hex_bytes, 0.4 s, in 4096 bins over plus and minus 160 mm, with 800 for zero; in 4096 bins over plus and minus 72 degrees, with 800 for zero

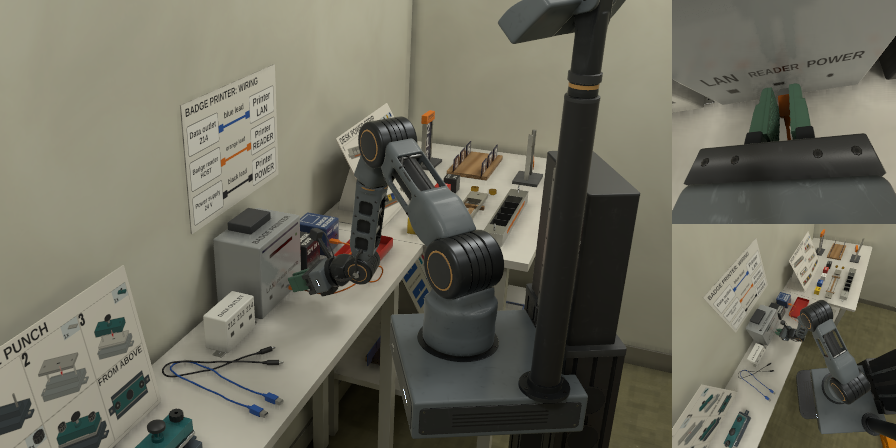R -95 921 1694, -83 43 36, 40 2 91, 15. Base. Camera 978, 0 41 91, 100 0 0

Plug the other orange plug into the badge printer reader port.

8317C48517F78057EFFFF800800800
